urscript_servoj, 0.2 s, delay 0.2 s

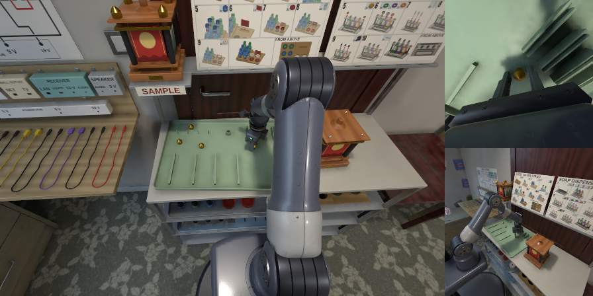R joints 3 50 81 0 49 -59, 556 -22 18, 1 0 -100, 83 -56 1, 37. Torso joints 492. Base. Camera 17 149 691, 62 -4 -78, -6 -100 0
servoj([0.0455, 0.8708, 1.4111, 0.0012, 0.8526, -1.0277])
rq_move(169)
set_torso([0.492])
set_base([0.000, 0.000, 0.0000])

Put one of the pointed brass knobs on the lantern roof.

servoj([0.0494, 0.8720, 1.4062, 0.0013, 0.8562, -1.0316])
set_base([0.000, 0.000, 0.0001])
